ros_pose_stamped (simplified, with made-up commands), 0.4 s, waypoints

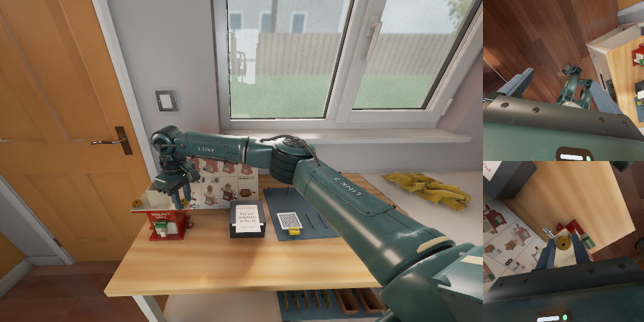R 541 -1 145, 2 -1 -100, -70 71 -2, 32. L 268 469 427, 0 0 -100, 50 -87 0, 110. Base. Head -21 29. Camera 114 -33 501, 82 -32 -48, -36 -93 0
right_pose: {position: {x: 0.5410, y: -0.0011, z: 0.1452}, orientation: {x: -0.379, y: 0.925, z: -0.006, w: 0.006}}
right_gripper: {position: 0.0320}
left_pose: {position: {x: 0.2676, y: 0.4690, z: 0.4265}, orientation: {x: 0.966, y: 0.258, z: 0.001, w: 0.001}}
left_gripper: {position: 0.1100}
base: {forward: 0.0000, left: 0.0000, turn_left: 0.000}
head: {pan: -0.370, tilt: 0.498}

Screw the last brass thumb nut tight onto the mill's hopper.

right_pose: {position: {x: 0.5409, y: -0.0010, z: 0.1453}, orientation: {x: -0.372, y: 0.928, z: -0.006, w: 0.007}}
right_gripper: {position: 0.0183}
left_pose: {position: {x: 0.2676, y: 0.4691, z: 0.4263}, orientation: {x: 0.966, y: 0.258, z: 0.001, w: 0.001}}
base: {forward: 0.0001, left: 0.0000, turn_left: 0.000}
